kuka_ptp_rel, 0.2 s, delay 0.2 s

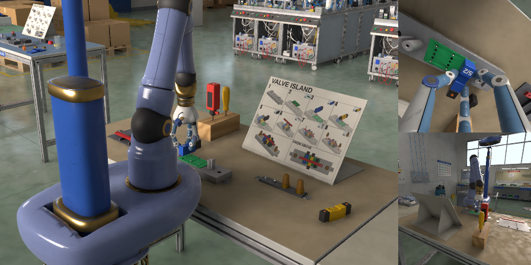R joints -15 20 17 129 -11 32 -48, 363 178 79, 1 0 -100, 1 100 0, 28, tips 0 -22 150, 19 11 148, -19 11 147. Torso joints 577. Base. Camera -710 -935 716, 67 65 -36, 70 -71 0

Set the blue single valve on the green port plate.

PTP_REL {A1 0.14, A2 0.85, A3 0.16, A4 -0.43, A5 0.00, A6 0.08, A7 -0.52}
GRIP(13.2)
